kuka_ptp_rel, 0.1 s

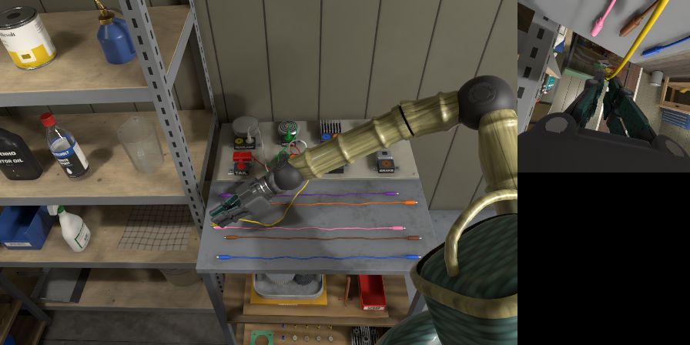R joints 116 8 57 101 29 -14 75, 641 344 923, -7 88 -47, -100 -9 -1, 11. Torso joints 510. Base. Camera -71 274 1845, 68 -5 -73, -17 -98 -9

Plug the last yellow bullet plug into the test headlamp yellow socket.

PTP_REL {A1 2.86, A2 -1.97, A3 -2.26, A4 -2.44, A5 -3.07, A6 -4.48, A7 4.33}
GRIP(0.0)
